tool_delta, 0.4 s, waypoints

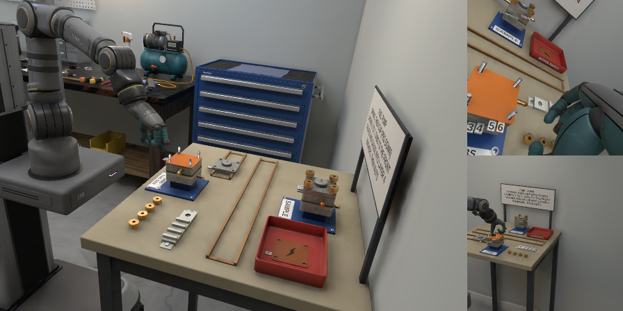R -155 308 716, 5 100 5, 73 -1 -68, 15, tips 14 19 91, 14 57 92, 5 36 62. Base. Camera 420, 4 39 92, 100 -9 0

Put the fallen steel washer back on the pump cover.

R494497549500500512498t501503499i501497499m500500500 B500500500
